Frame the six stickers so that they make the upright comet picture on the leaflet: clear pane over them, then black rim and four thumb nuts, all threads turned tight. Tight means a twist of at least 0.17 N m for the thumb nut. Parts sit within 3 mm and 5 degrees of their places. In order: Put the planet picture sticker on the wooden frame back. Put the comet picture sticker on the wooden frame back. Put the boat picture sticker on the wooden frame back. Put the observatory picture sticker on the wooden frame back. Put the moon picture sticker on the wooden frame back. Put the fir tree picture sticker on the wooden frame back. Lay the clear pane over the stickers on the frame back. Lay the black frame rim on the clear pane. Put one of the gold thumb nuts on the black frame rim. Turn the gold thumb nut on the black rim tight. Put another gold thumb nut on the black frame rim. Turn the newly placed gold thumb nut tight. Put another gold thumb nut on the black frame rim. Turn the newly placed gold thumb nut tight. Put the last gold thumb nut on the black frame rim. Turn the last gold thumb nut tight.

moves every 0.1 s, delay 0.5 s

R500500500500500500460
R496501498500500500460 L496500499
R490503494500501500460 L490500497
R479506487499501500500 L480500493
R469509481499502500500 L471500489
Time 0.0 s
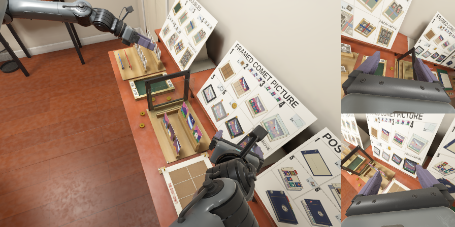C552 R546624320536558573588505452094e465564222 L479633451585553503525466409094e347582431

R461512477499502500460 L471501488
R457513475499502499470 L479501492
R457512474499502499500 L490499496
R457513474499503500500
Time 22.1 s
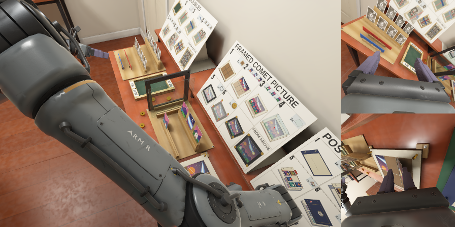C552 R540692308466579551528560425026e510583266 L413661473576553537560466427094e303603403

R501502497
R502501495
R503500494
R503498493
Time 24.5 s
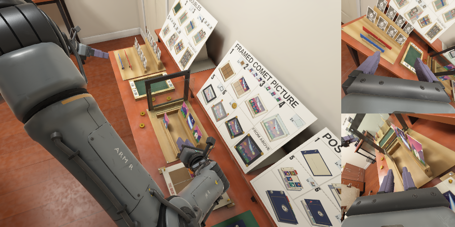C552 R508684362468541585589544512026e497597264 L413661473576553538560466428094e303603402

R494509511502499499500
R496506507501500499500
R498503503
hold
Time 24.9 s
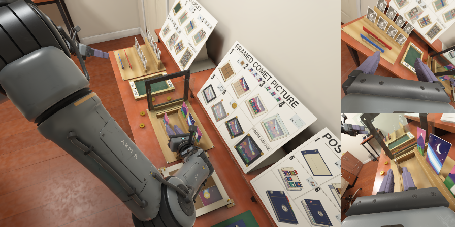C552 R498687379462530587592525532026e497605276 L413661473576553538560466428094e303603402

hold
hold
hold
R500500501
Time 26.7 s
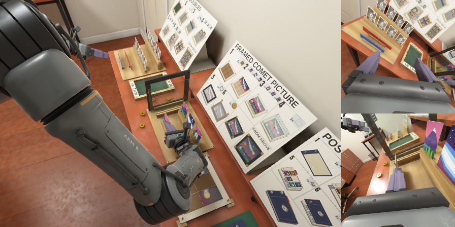C552 R495690383461528588591522534000e496607280 L413661473576553537560466427094e303603403

R510496462484512517500
R511497461483513517500
R510498461484512516500
R509498461484512516500
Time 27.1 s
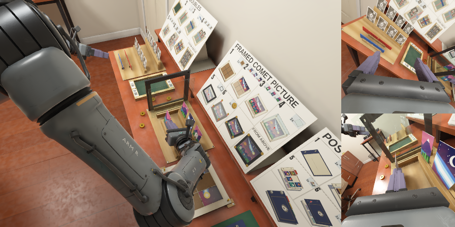C552 R497685381463532587592528529000e497604274 L413661473576553537560466427094e303603403

R509499461483513516500
R510501459483513517500
R510503458483512517500
R509505459483512516500
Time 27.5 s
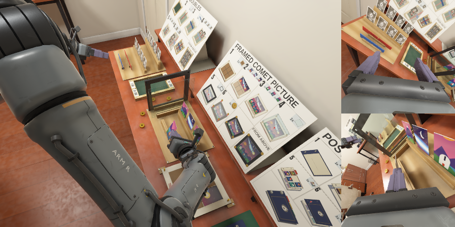C552 R502683364469545584585553503000e495595260 L413661473576553537560466427094e303603403

R508506460483513516500
R509506459483513517500
R509506458483512517500e503489497
R508505461484511515500
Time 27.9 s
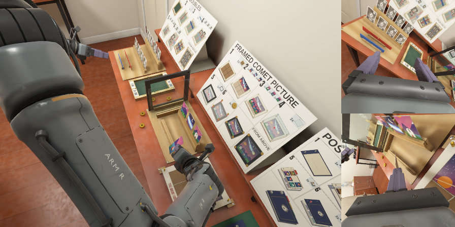C552 R507683344472560575563570468000e496582250 L413661473576553537560466427094e303603403

R506506466485510514500
R504509476489508511500
R503510486493505506500
R500509494497502503500
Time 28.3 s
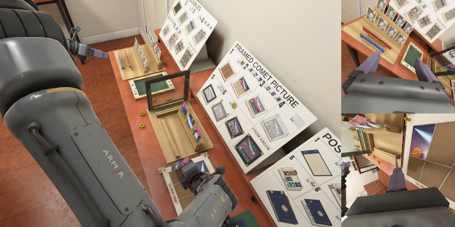C552 R511685326469571563536571439000e498575247 L413661473576553537560466427094e303603403

R500506498
R501503500499500500500
R500501500
hold
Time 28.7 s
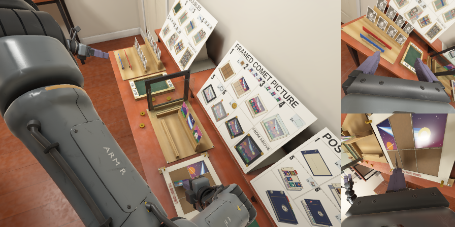C552 R514688312463576554513562422000e500576249 L414661473576553537560466427094e303603403

hold
R500502500
R500503500
R500503500
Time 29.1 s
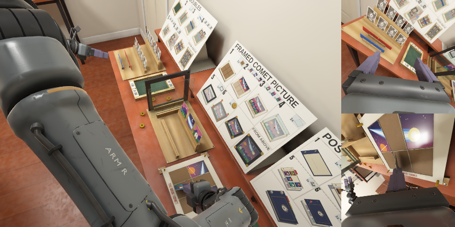C552 R514691311463576552512560421000e500577250 L413661473576553537560466427094e303603403

R500502500501499500500
R500501502500495500500
R501500503500491500500
R502500505500489500500
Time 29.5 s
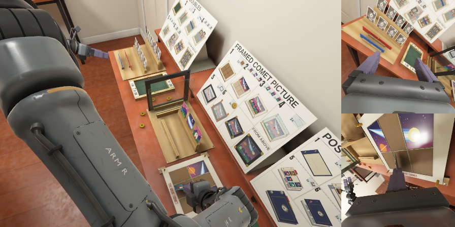C552 R514691312463577552512560421000e500578250 L413661473576553537560466427094e303603403

R501500504500490500500
R501500503500492500500
R500500502500494500526
hold
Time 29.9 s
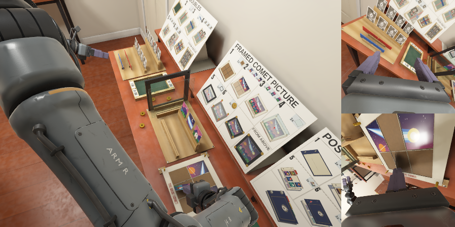C552 R514692312460576551516560422000e501580252 L413661473576553537560466428094e303603402

R500500500500499500500
hold
hold
hold
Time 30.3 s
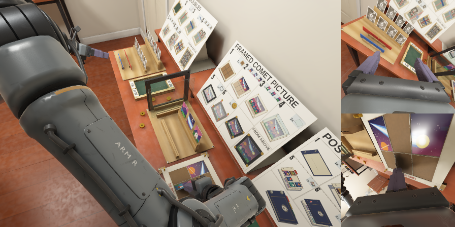C552 R514692313454576545526560424000e504582256 L413661473576553538560466428094e303603403

hold
R501502499
R501505498
R501505498
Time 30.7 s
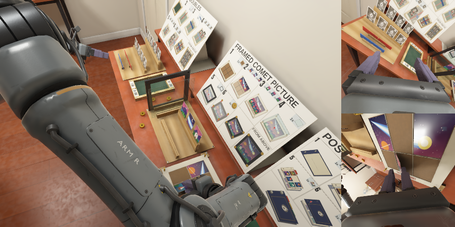C552 R514692314453576544528560425026e504582257 L413661473576553537560466428094e303603403

R501505498
R500505499
R500505499
R501503497
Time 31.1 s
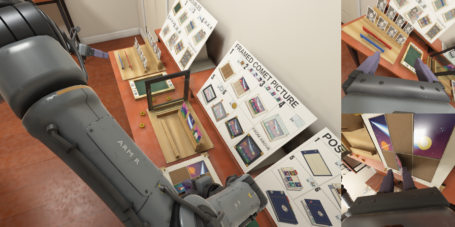C552 R514692313453576544528560425026e504583258 L413661473576553537560466427094e303603403

R502501495
R503499493
R503498492
R502495495501499499500
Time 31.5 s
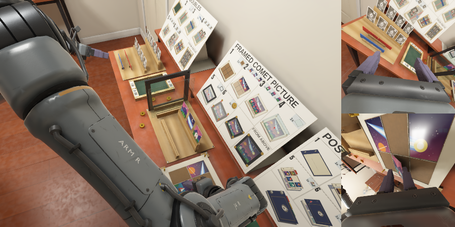C552 R515695313453576544528561425026e504585259 L413661473576553537560466427094e303603403

R501491500504498497500
R503486507508496493500
R505482512512493490500
R508482519516491488500
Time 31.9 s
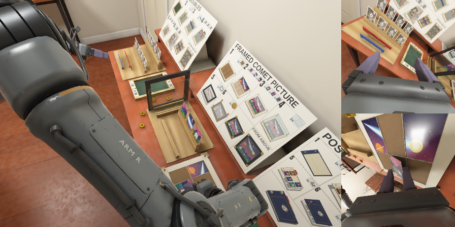C552 R516695311453576544528561425026e504584259 L413661473576553537560466427094e303603403

R511484525519490486500
R512485528520490485500
R512485529520490485500
R512486529520490485500
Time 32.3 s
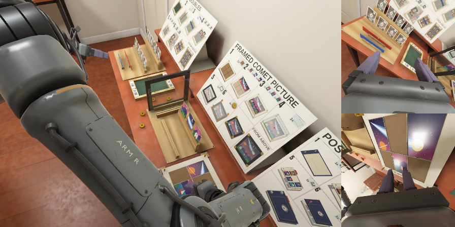C552 R516691311455576547534563430026e504580256 L413661473576553537560466427094e303603403

R512488529520489484500
R511492528520489484500
R511494528521490484500
R510496527520490485500
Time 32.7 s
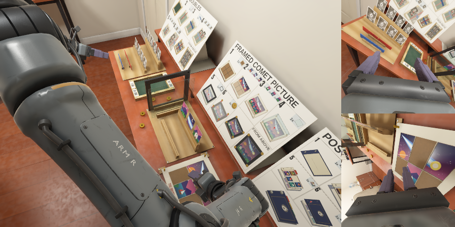C552 R521683323463568563559570459026e504576253 L413661473576553537560466427094e303603403

R510497526520489485500
R510497526520489485500
R508498525519490485500
R504501523515493488500
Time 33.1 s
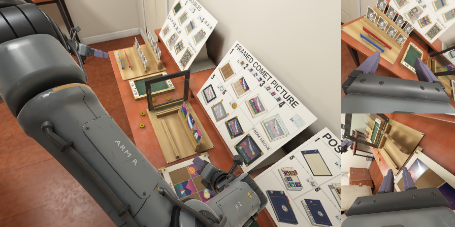C552 R526678334466557575578562488026e504579255 L413661473576553538560466428094e303603403

R499505521510495492500
R495509518506496495500
R493511516503498497500
R493509512502500499500
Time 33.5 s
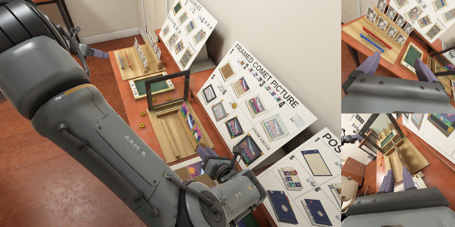C552 R531677347463538585590538522026e508588268 L413661473576553538560466428094e303603402

R495506506501500500500
R498503502
R500501501
hold
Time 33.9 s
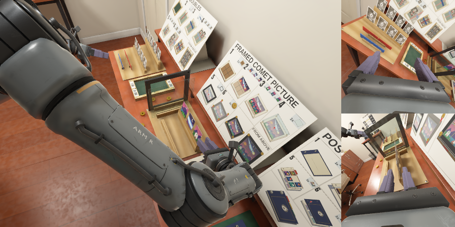C552 R530679356460529587591523534026e509593277 L413661473576553538560466428094e303603402

hold
hold
R501500500500500499474
hold
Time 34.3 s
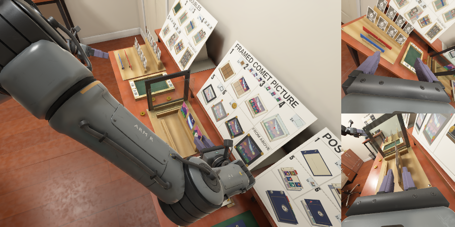C552 R528682359460528587591522534026e508595278 L413661473576553537560466427094e303603403

R500500500
hold
hold
hold
hold
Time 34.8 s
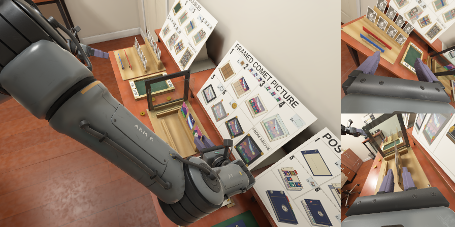C552 R528682359461529587591522534026e508595278 L413661473576553537560466427094e303603403

hold
hold
R501497500
R501493500
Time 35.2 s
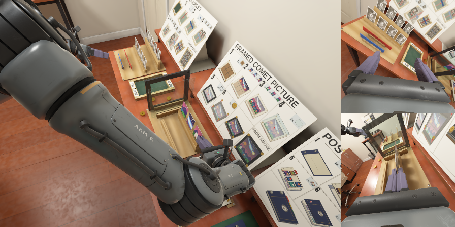C552 R528682359461529587591522534000e508595278 L413661473576553537560466427094e303603403

R502488500499501501500
R502485498497502503500
R499488494493504507500
R494494489489508511500
R491499484486511514500
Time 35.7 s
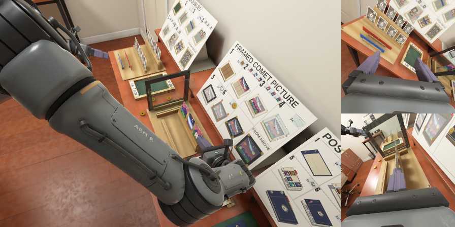C552 R528680359461529587592522534000e509594277 L413661473576553537560466427094e303603403

R490501482484512516500
R490502482483513516500
R490503482483513516500
R489503481484512516500
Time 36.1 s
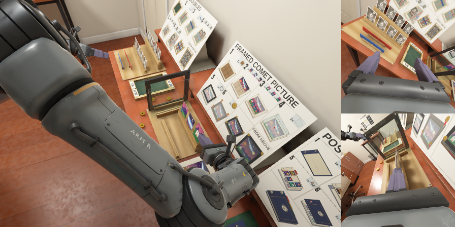C552 R528675357464534587591534524000e507590268 L414661473576553537560466427094e303603403

R488504481484512516500
R488506481483513517500
R488508480482513517500
R488510480483512517500
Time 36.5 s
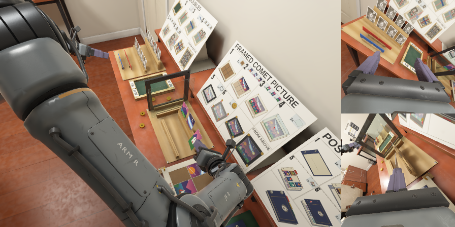C552 R523676348470548582581558495000e502584257 L413661473576553537560466427094e303603403

R488511480483512516500
R487511480483512516500
R486511480483513517500
R487511481484512516500
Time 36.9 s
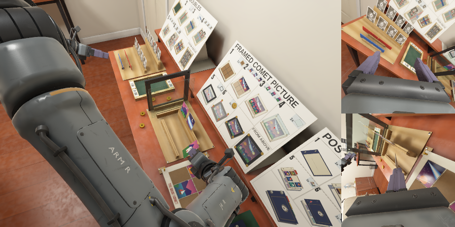C552 R518679340472562573561571464000e500579251 L413661473576553537560466427094e303603403

R489511483485510514500
R493512488489507510500
R495512493493505506500
R497509497
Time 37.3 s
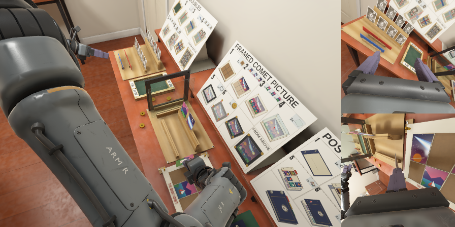C552 R512684331468572562532570436000e500577250 L413661473576553537560466427094e303603403

R499506499499501501500
hold
hold
hold
